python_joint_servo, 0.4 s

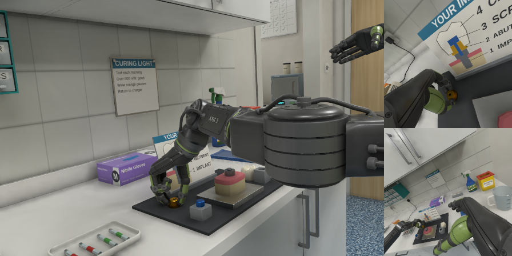R joints 78 45 -22 107 -96 82 -96, 479 -144 358, 9 89 -45, 99 -11 -2, 96, tips 15 -12 123, 21 106 124, 4 106 125, -13 107 122, -28 104 102. L joints 90 47 -88 68 62 -67 51, 653 383 25, -1 0 -100, -91 -42 1, 19, tips 15 -29 124, 24 -63 125, 6 -64 125, -10 -40 66, -21 -39 59. Torso joints 357. Camera 77 753 292, 79 -60 -14, -61 -79 -7
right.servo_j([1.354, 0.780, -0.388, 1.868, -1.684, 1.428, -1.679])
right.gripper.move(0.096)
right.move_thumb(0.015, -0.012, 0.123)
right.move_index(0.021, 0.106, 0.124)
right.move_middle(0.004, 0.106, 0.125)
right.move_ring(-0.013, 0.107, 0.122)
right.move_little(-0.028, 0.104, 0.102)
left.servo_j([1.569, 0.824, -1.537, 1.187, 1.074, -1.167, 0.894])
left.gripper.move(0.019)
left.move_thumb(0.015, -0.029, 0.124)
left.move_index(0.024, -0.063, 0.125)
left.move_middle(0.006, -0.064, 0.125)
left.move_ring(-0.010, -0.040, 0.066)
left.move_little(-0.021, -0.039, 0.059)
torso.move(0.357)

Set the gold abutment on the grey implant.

left.servo_j([1.582, 0.823, -1.532, 1.187, 1.080, -1.182, 0.885])
left.gripper.move(0.002)
left.move_thumb(0.016, -0.043, 0.121)
left.move_index(0.023, -0.057, 0.123)
left.move_middle(0.005, -0.057, 0.123)
left.move_ring(-0.010, -0.040, 0.061)
left.move_little(-0.020, -0.039, 0.055)
